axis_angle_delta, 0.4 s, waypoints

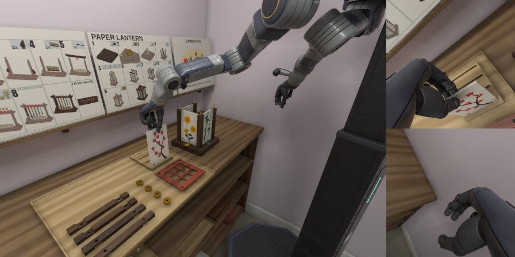R 303 -198 218, 0 0 -100, 83 -56 0, 34, tips 15 23 125, 24 71 126, 6 71 125, -10 40 67, -21 39 60. L 418 435 169, -10 -4 -99, -93 -34 10, 0, tips 16 -38 125, 21 -53 125, 4 -53 124, -10 -40 66, -21 -39 60. Base. Camera -256 693 498, 76 -49 -41, -53 -85 3

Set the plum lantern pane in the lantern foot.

right position: 0.0 0.0 0.0; rotation: 0.41 0.51 -0.76 0.4; gripper: 3.4; thumb: 0.0 0.0 0.0; index: 0.0 0.0 0.0; middle: 0.0 0.0 0.0; ring: 0.0 0.0 0.0; little: 0.0 0.0 -0.1
left position: 0.0 0.0 0.2; rotation: 0.51 0.76 0.39 0.3; gripper: 0.1; thumb: -0.1 -1.0 -0.5; index: -0.1 0.6 -0.2; middle: 0.0 0.7 -0.4; ring: 0.0 0.0 0.0; little: 0.0 0.0 0.0
base: 0.0 0.0 0.0
